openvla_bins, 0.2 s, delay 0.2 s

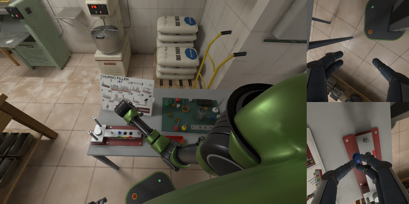R -142 147 881, 1 72 70, -18 69 -70, 0, tips 0 -10 144, 12 11 147, -12 2 143. L -242 552 636, -11 36 93, 38 88 -29, 70, tips 0 44 145, 12 -43 147, -12 -43 147. Base. Head -28 54. Camera 1736, 0 -58 -81

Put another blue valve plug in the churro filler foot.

117 137 129 128 127 122 0 128 128 128 128 128 128 128 128 128 128 128 128 128 128 128 142 128 128 128 128 128 128 128 128 128 128 128 128 128 128
